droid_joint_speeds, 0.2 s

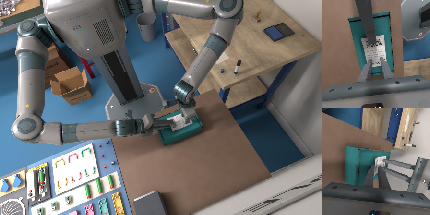R joints 81 18 -109 95 100 -18 -116, 565 171 91, 1 80 -60, 0 60 80, 14. L joints 100 43 -122 109 88 -63 -26, 565 257 82, 0 0 -100, -100 1 0, 31. Torso joints 736. Base. Camera 945 94 999, -47 7 -88, 36 92 -12

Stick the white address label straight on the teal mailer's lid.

[-0.01, 0.00, 0.01, -0.01, 0.01, -0.01, -0.02, 0.89, 0.00, 0.00, 0.00, -0.01, 0.01, 0.00, -0.01, 0.75, -0.001, 0.000, 0.000, 0.00]
